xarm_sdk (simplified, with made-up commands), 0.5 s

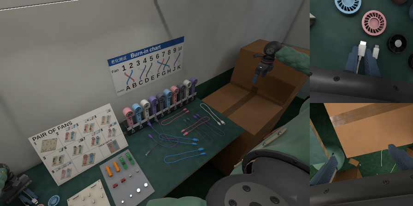R 462 -699 246, 0 0 -100, 0 -100 0, 110. L 704 768 17, -43 -21 -88, -44 90 0, 15. Base. Camera 122 372 842, 64 -40 -66, -57 -82 -5
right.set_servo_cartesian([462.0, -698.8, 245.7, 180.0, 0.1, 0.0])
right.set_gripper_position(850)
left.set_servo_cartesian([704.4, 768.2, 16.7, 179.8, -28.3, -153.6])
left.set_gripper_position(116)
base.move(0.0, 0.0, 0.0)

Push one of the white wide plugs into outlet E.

right.set_servo_cartesian([462.3, -698.6, 245.7, 180.0, 0.1, 0.0])
left.set_servo_cartesian([709.1, 771.3, 60.2, 180.2, -26.9, -162.6])
left.set_gripper_position(0)
